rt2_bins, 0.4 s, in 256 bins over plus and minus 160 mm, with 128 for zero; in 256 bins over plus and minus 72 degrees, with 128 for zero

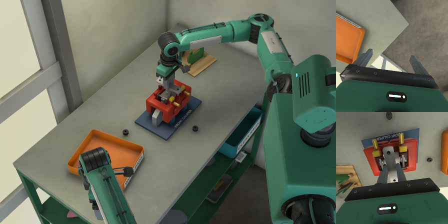R 477 -517 177, 0 0 -100, 53 85 0, 25. L 653 46 202, 0 0 -100, 0 100 0, 110. Base. Camera 403 741 1415, 4 -67 -74, -100 -6 0

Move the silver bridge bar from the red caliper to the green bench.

0 127 155 139 128 128 128 253 128 128 128 128 128 128 0 128 128 128
